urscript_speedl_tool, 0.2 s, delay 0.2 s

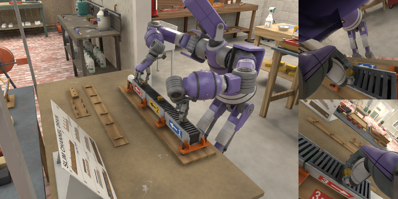R -39 595 1339, 0 100 0, -89 0 -45, 19, tips 15 29 124, 24 62 125, 6 64 125, -10 42 56. L 149 595 940, -1 100 0, -37 0 -93, 19, tips 16 -28 124, 24 -62 125, 6 -64 125, -10 -43 56. Base. Camera 728, 0 47 88, 100 0 0

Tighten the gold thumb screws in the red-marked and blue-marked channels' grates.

speedl(in_tool([0.000, 0.002, -0.006, -0.01, -0.02, 1.50]), a=5) # right
rq_move(243) # right
set_thumb([0.000, 0.000, 0.000]) # right
set_index([0.000, 0.000, 0.000]) # right
set_middle([0.000, 0.000, 0.000]) # right
set_ring([0.000, 0.000, 0.000]) # right
speedl(in_tool([0.003, -0.003, -0.004, 0.02, -0.01, 1.50]), a=5) # left
rq_move(242) # left
set_thumb([-0.006, 0.001, 0.000]) # left
set_index([0.000, 0.000, 0.000]) # left
set_middle([0.000, 0.000, 0.000]) # left
set_ring([0.000, 0.000, 0.000]) # left
set_base([0.000, 0.000, 0.00])
